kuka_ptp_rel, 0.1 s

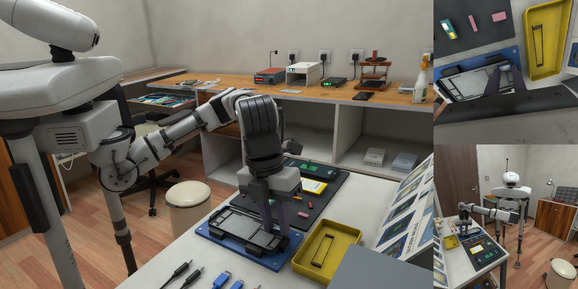R joints -27 109 74 107 74 93 42, 652 -245 39, 13 -9 -99, 81 -57 16, 25. Torso joints 380. Base. Camera 601 -732 419, -9 92 -38, 99 7 -9

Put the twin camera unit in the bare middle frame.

GRIP(23.5)
